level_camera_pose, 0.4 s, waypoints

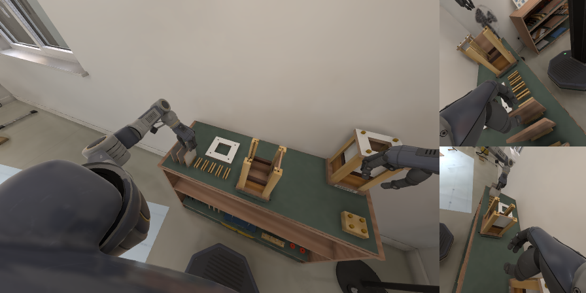R 433 367 192, 0 100 -1, -63 1 77, 28, tips 14 25 125, 24 68 125, 6 69 125, -10 40 66, -21 39 59. L -171 602 505, 0 100 0, -92 0 39, 23, tips 15 -27 125, 24 -66 126, 6 -66 125, -10 -41 66, -21 -39 60. Base. Camera 752, 0 76 65, 100 0 0
R608592298500600499437501577028t500500500i500500500m500500500r500500500l500500500 L457651376500600500408500539023t500500500i500500500m500500500r500500500l500500500 B500500500

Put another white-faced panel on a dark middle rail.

R608592298500600500437501577028 L458650376500600500408500539024i500499500m500501500l499500499
